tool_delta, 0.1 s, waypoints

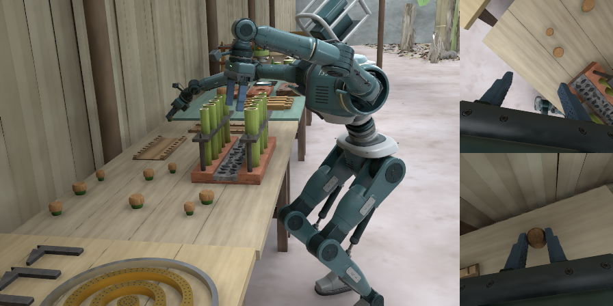R -333 530 2397, -67 70 24, 33 -1 94, 30. L 0 275 1349, -17 98 -4, -34 -2 94, 77. Base. Camera 1350, -1 30 95, 100 5 0

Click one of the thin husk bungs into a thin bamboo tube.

R504450435511500490470 L500500500500500501500 B500500500
